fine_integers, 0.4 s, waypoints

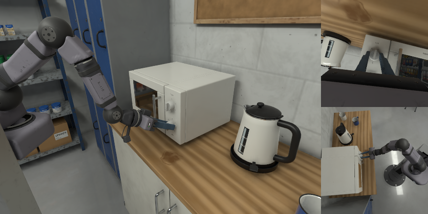R 288 -533 1000, 59 -65 -48, 70 70 -10, 38. Camera -438 -641 1437, 89 17 -42, 17 -98 -4
28764,-53254,100041,7542,19824,-5745,3848

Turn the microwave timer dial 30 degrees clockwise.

28677,-53338,100036,8581,19025,-3711,2405
